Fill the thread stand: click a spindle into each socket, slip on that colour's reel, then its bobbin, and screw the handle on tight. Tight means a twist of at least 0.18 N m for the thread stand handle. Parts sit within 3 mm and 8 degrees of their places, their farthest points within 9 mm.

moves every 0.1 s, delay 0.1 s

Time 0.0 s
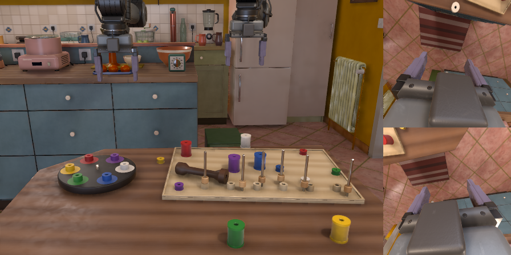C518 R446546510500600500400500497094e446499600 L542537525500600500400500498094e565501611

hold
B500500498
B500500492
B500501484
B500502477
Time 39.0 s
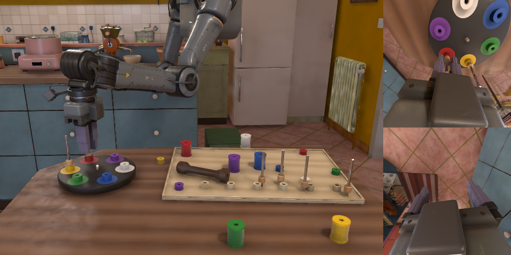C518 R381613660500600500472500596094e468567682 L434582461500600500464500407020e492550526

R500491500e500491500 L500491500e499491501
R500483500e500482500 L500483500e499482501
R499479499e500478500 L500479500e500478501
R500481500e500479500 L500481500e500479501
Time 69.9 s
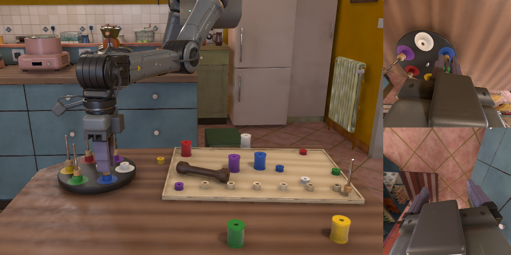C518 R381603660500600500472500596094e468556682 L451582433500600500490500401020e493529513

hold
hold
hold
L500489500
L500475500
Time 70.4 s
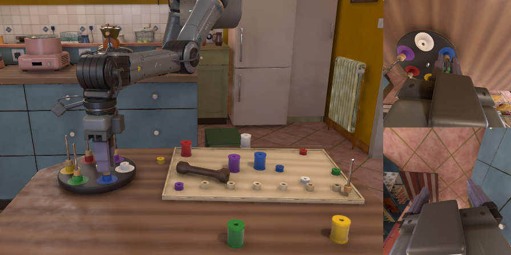C518 R381603660500600500472500596094e468556682 L451582433500600500490500401020e493529513

L500462499
L504455499
L519460498499499501500
L535471496498499501500
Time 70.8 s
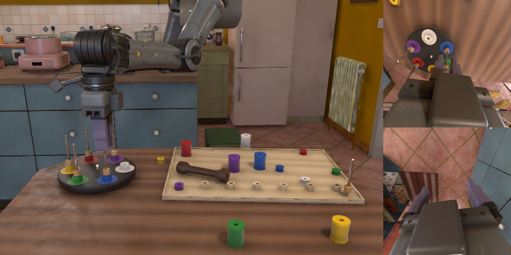C518 R381603660500600500472500596094e468556682 L453564433500600499490499400020e497528510

L547486495497499501500
L552496493496499501500
L553501493496499501500
L553502494497498500500
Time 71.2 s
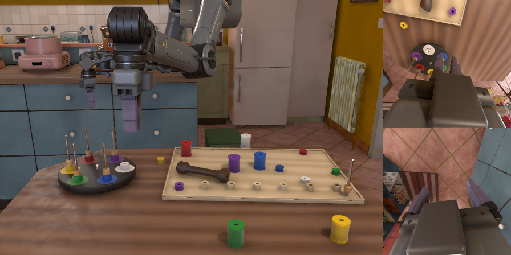C518 R381603660500600500472500596094e468556682 L474559430498600494492493401020e510535511

L554503494
L553503494499498499500
L553503494
L554504494500498499500
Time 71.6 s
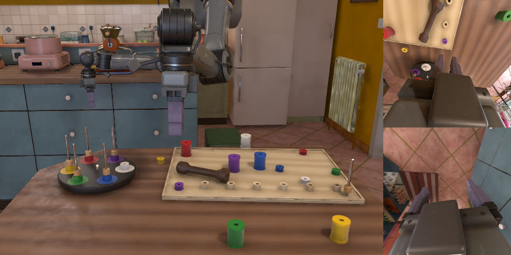C518 R381603660500600500472500596094e468556682 L494560428498600491494491401020e518537512

L554504494501498499500
L553503495502498499500
L553502495502498499500
L553503495503498499500
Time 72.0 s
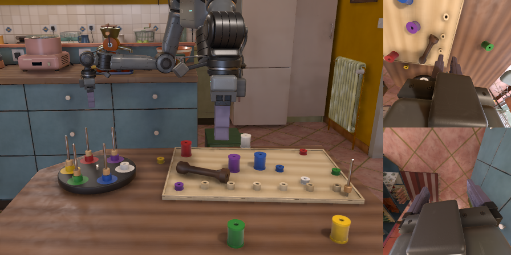C518 R381603660500600500472500596094e468556682 L518561425499600492497492400020e527538512

L553503495504499499500
L553502495504499499500
L553503495503498500500
L553503495502498500500
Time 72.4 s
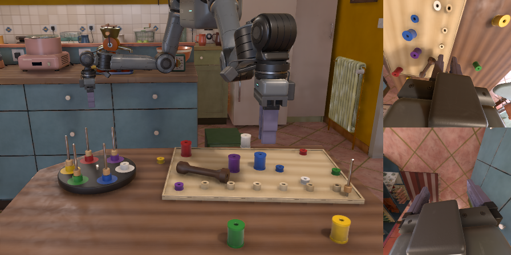C518 R381603660500600500472500596094e468556682 L542562422500600498499498400020e535534509

L553503495501498500500
L553503494
L552505494500499499500
L548507495
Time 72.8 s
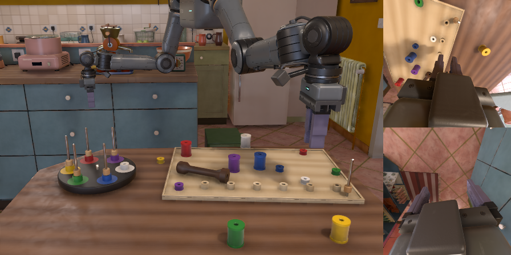C518 R381603660500600500472500596094e468556682 L569564419499600500502500400020e545524504

L537510496
L523511498
L511507499
hold
